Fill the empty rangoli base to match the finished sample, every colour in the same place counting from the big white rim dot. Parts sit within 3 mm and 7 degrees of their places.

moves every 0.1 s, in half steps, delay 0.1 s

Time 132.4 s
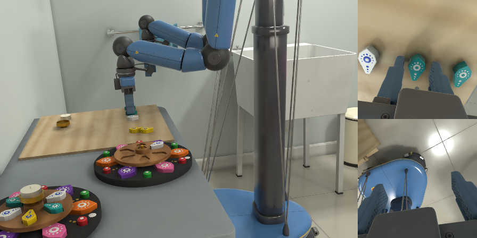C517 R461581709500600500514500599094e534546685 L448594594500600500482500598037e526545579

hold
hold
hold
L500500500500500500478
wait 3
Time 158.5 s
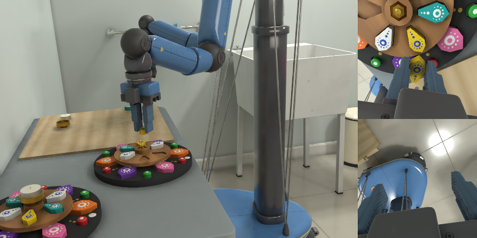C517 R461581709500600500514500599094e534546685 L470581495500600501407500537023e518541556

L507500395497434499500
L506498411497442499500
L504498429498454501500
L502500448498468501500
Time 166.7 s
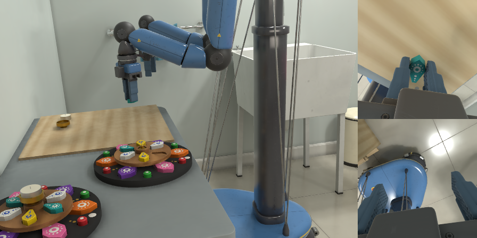C517 R461581709500600500514500599094e534546685 L453581581500600501431499572023e531545578

L532500387497434499500
L531502385497434499500
L531502385497436499500
L531500385497436499500
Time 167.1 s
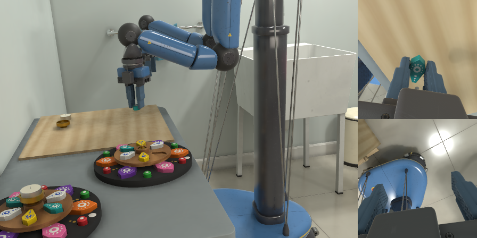C517 R461581709500600500514500599094e534546685 L460581556500600501405500531023e534546577

L529500386498436501500
L529500386500436500500
L531500385499434498500
L530500383497434499500
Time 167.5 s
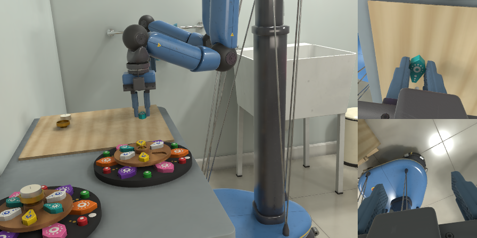C517 R461581709500600500514500599094e534546685 L467581531500600501402500483023e529545573

L530500383497436499500
L530500383497436499500
L531500385497436499500
L530500388499438498500
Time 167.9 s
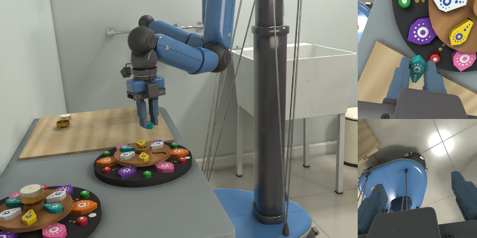C517 R461581709500600500514500599094e534546685 L474581506500600501421500438023e523544563

L528500396499440498500
L523500409497448499500
L518500427498460501500
L512498447498472501500
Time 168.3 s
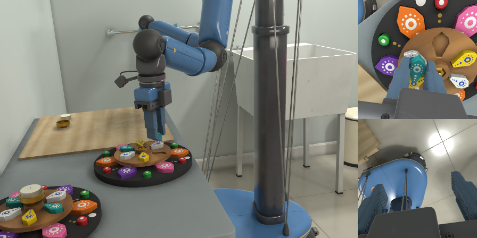C517 R461581709500600500514500599094e534546685 L480581485500600501453501412023e519540551

L509498467498482501500
L506498484499490498500
hold
L499500498
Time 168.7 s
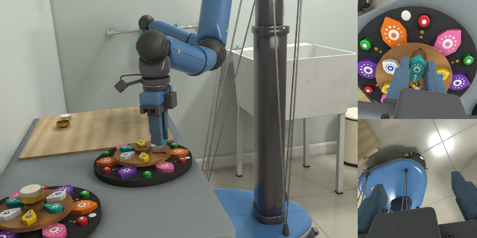C517 R461581709500600500514500599094e534546685 L481581479500600500465500406023e519539547

hold
hold
L500514500
L499528498
